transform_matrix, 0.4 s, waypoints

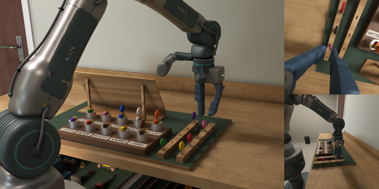R 604 -10 92, 0 0 -100, -34 94 0, 18. Camera -227 -723 498, 61 74 -30, 76 -65 -5
matrix: -0.941 -0.337 0.001 0.604 -0.337 0.941 0.003 -0.010 -0.002 0.003 -1.000 0.092; gripper: 0.018

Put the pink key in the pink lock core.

matrix: -0.941 -0.337 0.000 0.606 -0.337 0.941 0.003 -0.013 -0.001 0.003 -1.000 0.052
